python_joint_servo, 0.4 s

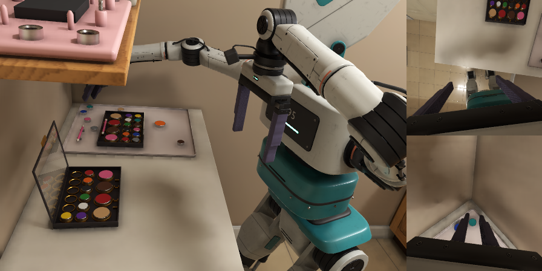R joints 99 62 -117 45 -101 57 55, 545 -756 61, 25 -50 -83, -90 -44 0, 30. L joints 126 25 -79 109 -50 102 -89, 291 64 293, 0 0 -100, 0 -100 0, 128. Torso joints 301. Base. Camera 713 643 683, -40 -78 -49, -91 40 11
right.servo_j([1.734, 1.088, -2.047, 0.785, -1.759, 0.998, 0.951])
right.gripper.move(0.030)
left.servo_j([2.202, 0.441, -1.386, 1.902, -0.869, 1.772, -1.550])
left.gripper.move(0.128)
torso.move(0.301)
base.move(0.000, 0.000, 0.000)

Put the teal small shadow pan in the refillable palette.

right.servo_j([1.713, 1.084, -2.049, 0.787, -1.765, 0.980, 0.972])
